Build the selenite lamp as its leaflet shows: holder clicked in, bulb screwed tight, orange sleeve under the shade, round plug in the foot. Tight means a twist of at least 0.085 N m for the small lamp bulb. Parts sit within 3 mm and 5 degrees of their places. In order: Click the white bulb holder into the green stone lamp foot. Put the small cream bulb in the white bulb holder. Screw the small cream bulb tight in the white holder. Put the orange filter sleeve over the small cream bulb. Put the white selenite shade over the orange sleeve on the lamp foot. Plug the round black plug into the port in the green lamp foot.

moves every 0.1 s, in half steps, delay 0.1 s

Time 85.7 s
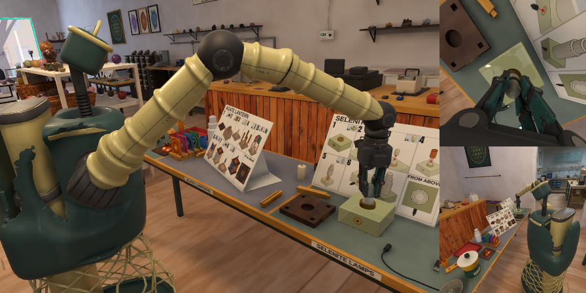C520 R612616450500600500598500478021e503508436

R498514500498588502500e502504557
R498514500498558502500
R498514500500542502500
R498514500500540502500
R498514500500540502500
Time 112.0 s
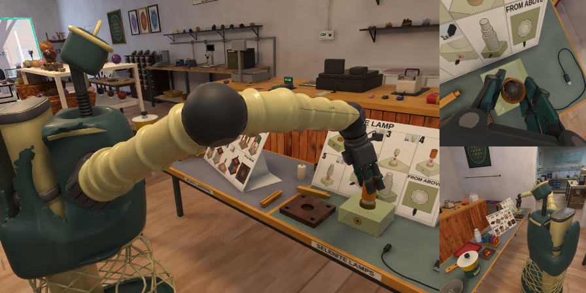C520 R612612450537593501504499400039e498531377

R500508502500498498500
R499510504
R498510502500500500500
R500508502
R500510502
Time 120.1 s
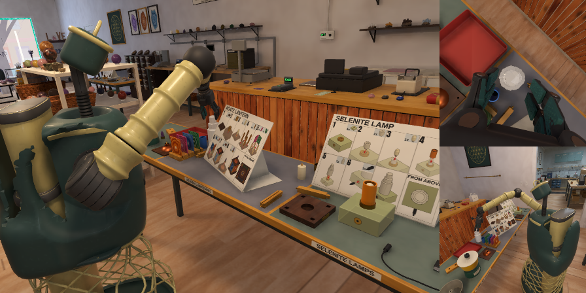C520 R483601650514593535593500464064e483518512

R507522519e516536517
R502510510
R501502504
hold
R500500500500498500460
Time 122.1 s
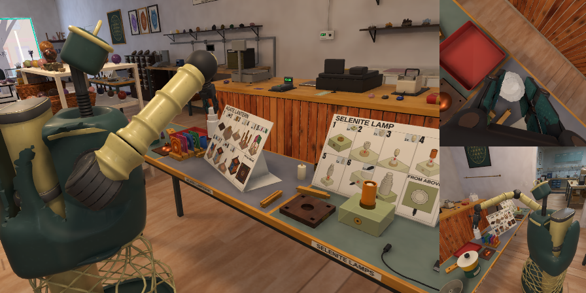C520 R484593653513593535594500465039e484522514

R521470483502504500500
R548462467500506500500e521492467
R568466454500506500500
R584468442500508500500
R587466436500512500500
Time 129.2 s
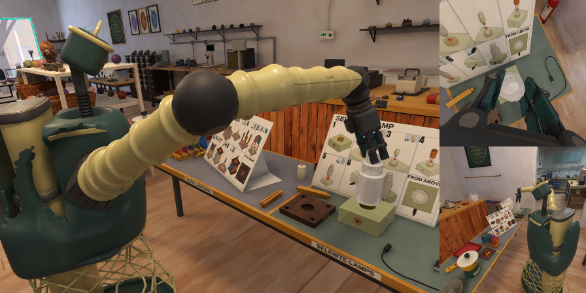C520 R612587450537593501504500400039e494525377

R496502501
R498504502
R498504502500498500500
R498508502
R498508502
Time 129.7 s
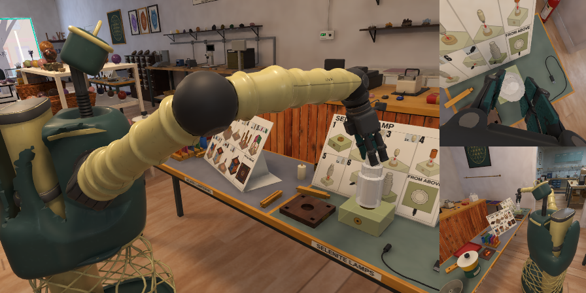C520 R611589450537593501504499400039e495526377

R498504502e503510492
R496502501
R498506502
R498506502
R498508502
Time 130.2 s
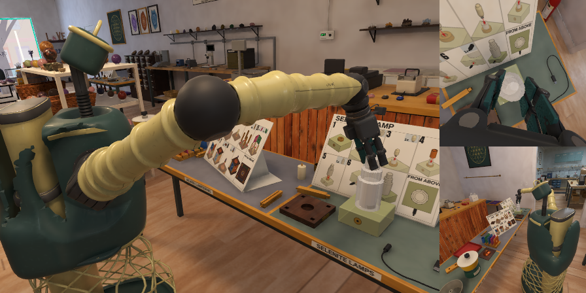C520 R611592450537593501505500400039e495527376

R500494502
hold
hold
hold
hold
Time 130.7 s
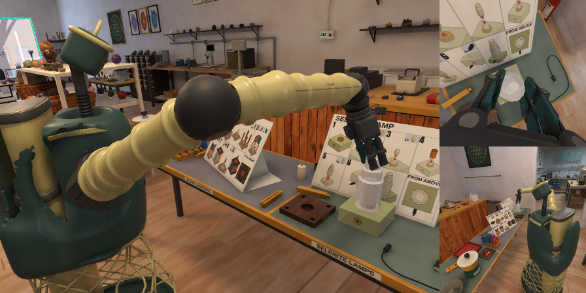C520 R611592450537593501505499400039e495527376

hold
R498498502500500500522
hold
hold
R500502500
R500490500
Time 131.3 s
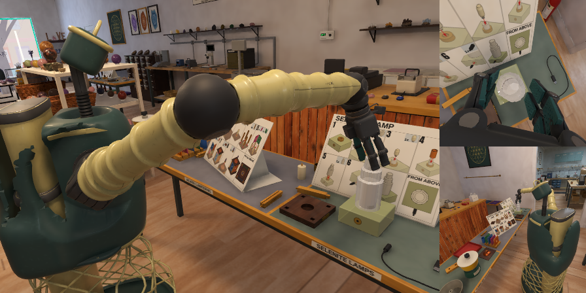C520 R611591450537593501505499400061e495527376

R500466500
R498444500502506500489
R496440497506516503500
R498452488510522503500e494490501
R498476475512528504500e493500491
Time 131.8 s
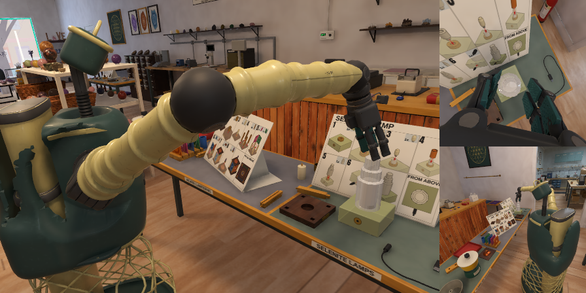C520 R611582450536593501499502400050e494524378

R494496459511536506500e490502484
R492504448515546506500
R490504444517554507500
R492504444517556507500
R493506450515554506500
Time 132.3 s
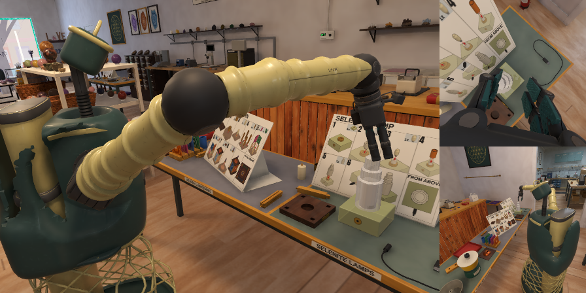C520 R610580438532595501462514408050e490524373

R494510461514550504500e490504484
R495518467514550504500
R496530471513554506500
R496538475515558506500
R495542479515558506500e501506494
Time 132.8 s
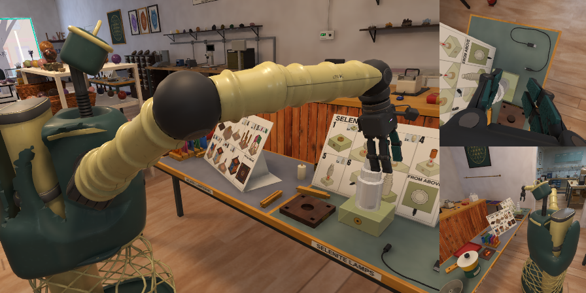C520 R609585427527596500423522441050e488524369

R495542479513560506500e505508497
R497544479513560506500
R497546481513560506500
R495544481511560508500
R495544481511560510500
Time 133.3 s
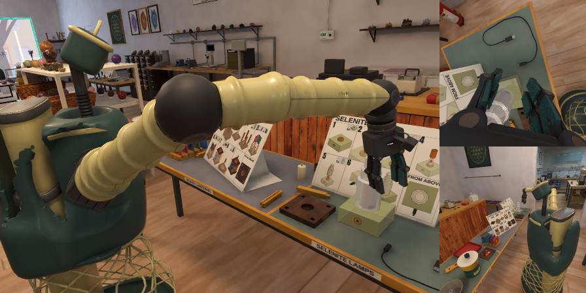C520 R608597421521598500402521495050e488525369

R495548481510560512500e513510508
R495550477508560513500e517514509
R495554477507558517500e521516511
R495556481506554517500
R495556481504548515500
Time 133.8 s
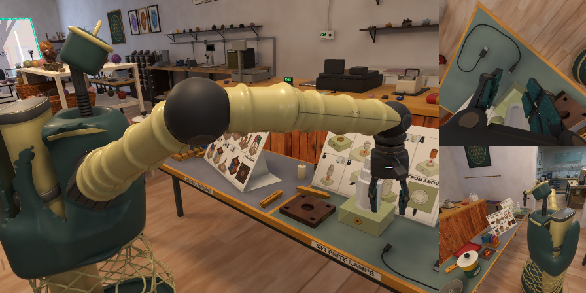C520 R607610415508600500414507550050e492528371

R496550487502538510500
R499540494501524506500
R498526500500510502500
R498510502
hold
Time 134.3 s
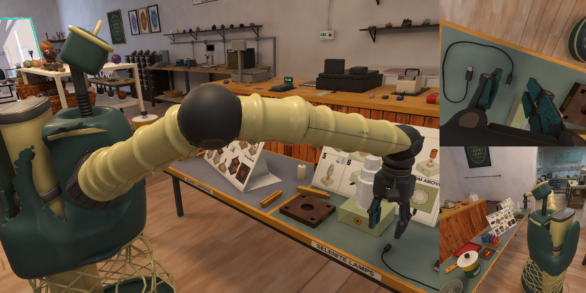C520 R606623412500600501432499573050e497531374

hold
hold
hold
R502522498498502500483
R504546499498504500500e514522500
R506562499
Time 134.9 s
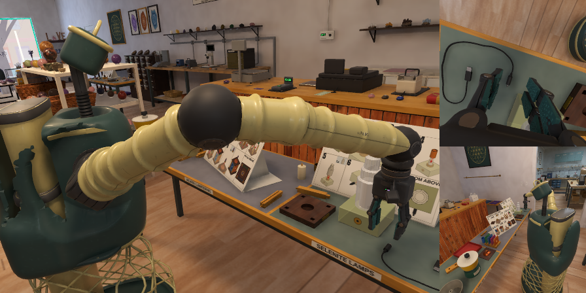C520 R606625412500600500432500573044e497531375

R505564497
R502550500500500500500
R500534502
R500524500
R498520500
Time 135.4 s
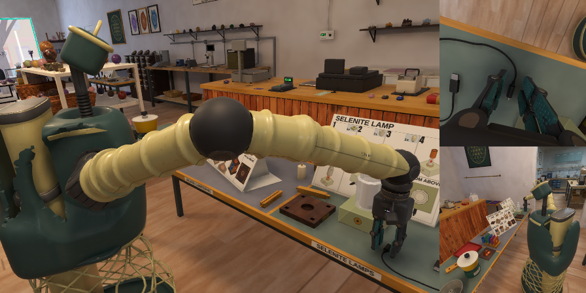C520 R607639412500600500433500574033e501537376

hold
R498504502
hold
R500504502500500500490
R500504502500500500490
R500504502500500502490
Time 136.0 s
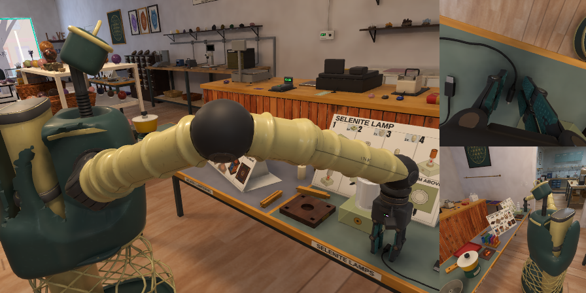C520 R607642411500600500433500574033e502538375

hold
hold
R500504502500500500500
R500504502500500500490
R498504502500500502477
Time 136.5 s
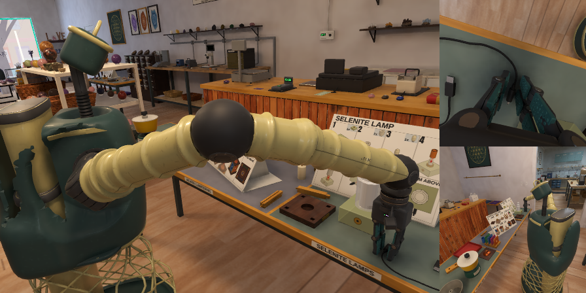C520 R607642411500600500433500574022e502538375

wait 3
R500502502
hold
hold
R494486499
R488470500
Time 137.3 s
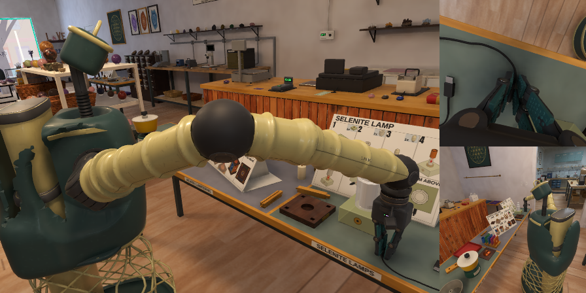C520 R607642411500600500433500575011e502538376

R473468516e480480487
R458480536e479478489
R445492554e479472495
R438496561500500500500e478470499
R443494556e482472501
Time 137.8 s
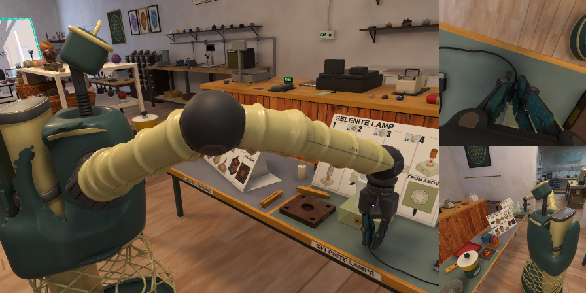C520 R599637418500600500433500575011e497533373

R456496548e489480504
R480498537
R500500528
R506500515
hold
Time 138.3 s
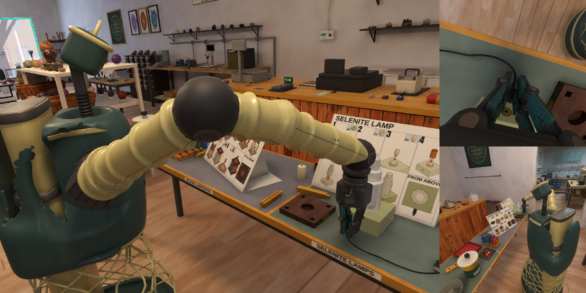C520 R590636430500600500433500575011e495528376

hold
R498498502
R500498502500498500500
R500498502
R501498504
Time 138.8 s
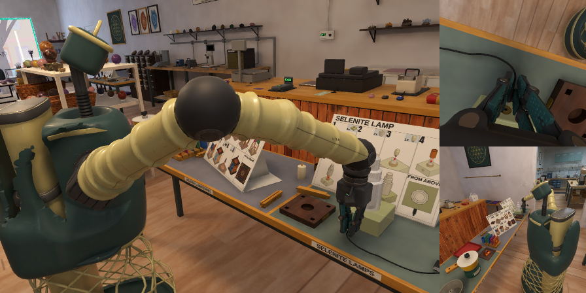C520 R590636430500600500433500574011e496528376

R503498507
R505496509
R503496507
R503496507
R505498507
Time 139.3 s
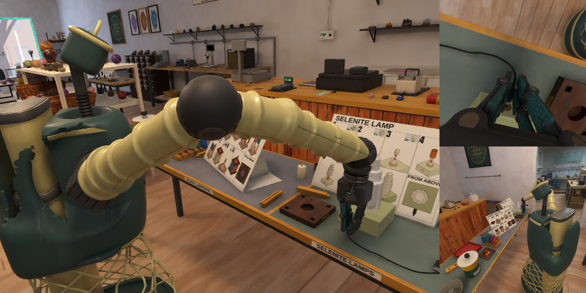C520 R591636431500600500433500574011e496528377

R507498509
R507500509
R507498509
R506498511
R508498511
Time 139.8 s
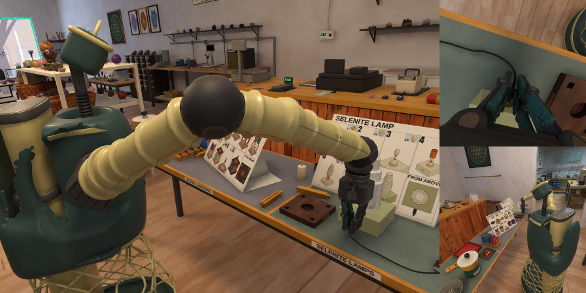C520 R593636433499600500433500574011e498528379

R510498512
R512498514
R512498514
R500500502500500500500
R500498502500500498500
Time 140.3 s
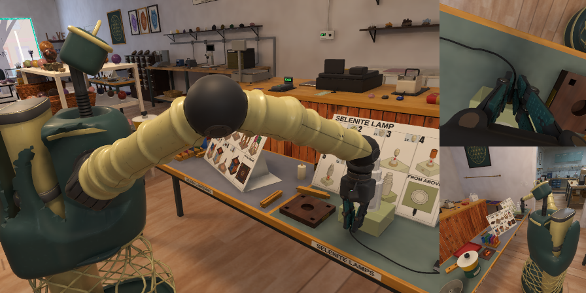C520 R594636434499600499433500574011e499528381

hold
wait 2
R500498502
hold
R498498502
hold
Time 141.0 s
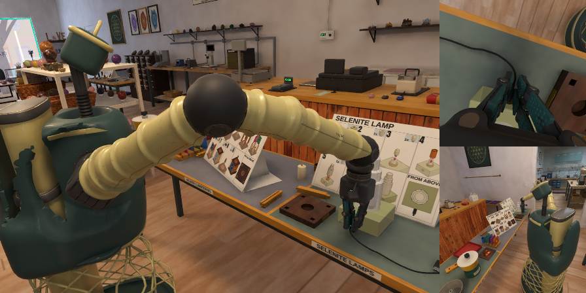C520 R594636434500600499433500574011e499528381

R496498501
hold
R496498499
R496498499500498500500
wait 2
R498498502500500500500
hold
R498498500
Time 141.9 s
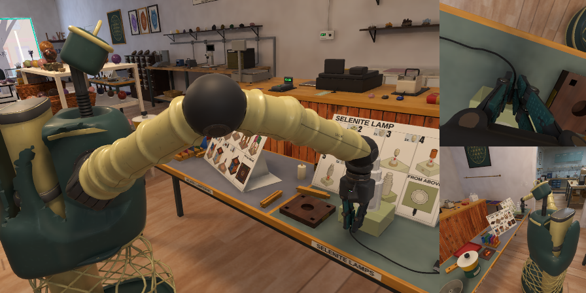C520 R594636434500600500433500574011e498527381

hold
R500498502
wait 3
R498498500500500500521
hold
hold
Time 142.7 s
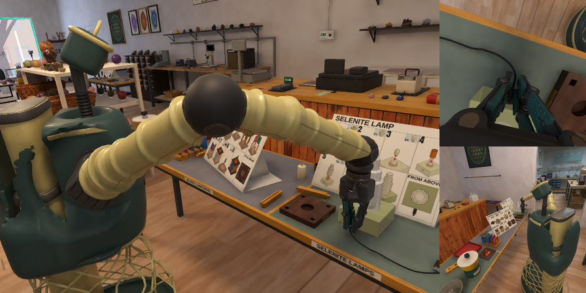C520 R594636434500600500433500574018e499527381

R500500502
R498496500500500500508
R491474495
R482446487
R471420479
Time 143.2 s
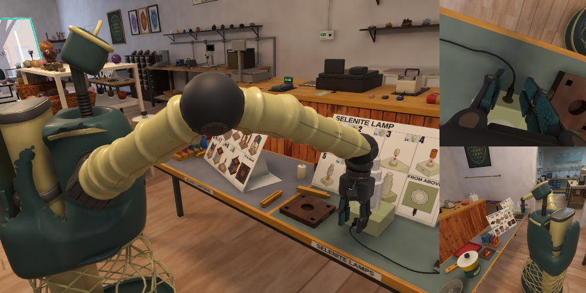C520 R593632433500600500433500574040e497526380

R464410470e447470460
R464416468
R466430469
R473450478
R482464485
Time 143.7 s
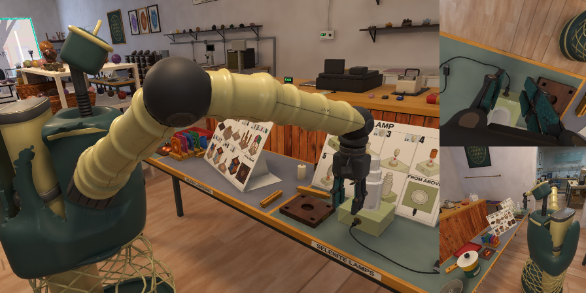C520 R584611425501600500433500574040e484518371

R491482493
hold
hold
hold
hold
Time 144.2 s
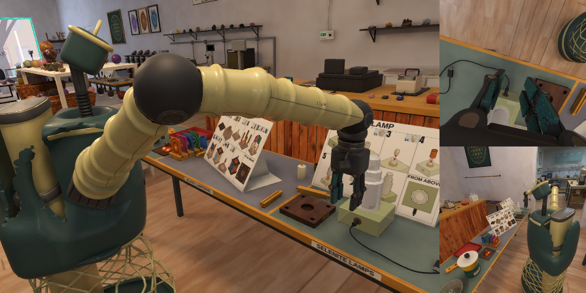C520 R582608424500600500433500574040e481517369

hold
hold
hold
hold
hold
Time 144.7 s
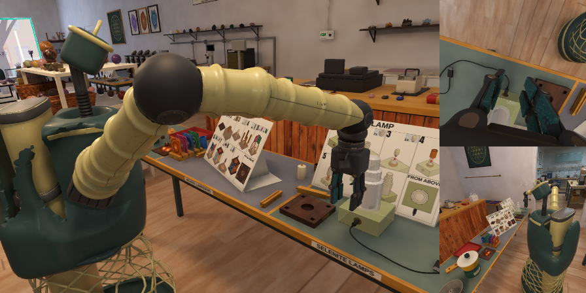C520 R582608424500600500433500574040e481517369

hold
hold
hold
hold
hold
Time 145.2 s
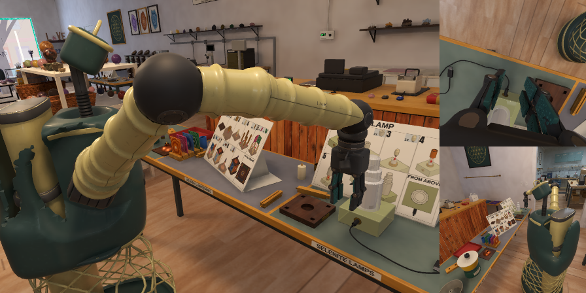C520 R582608424500600500433500574040e481517369

done
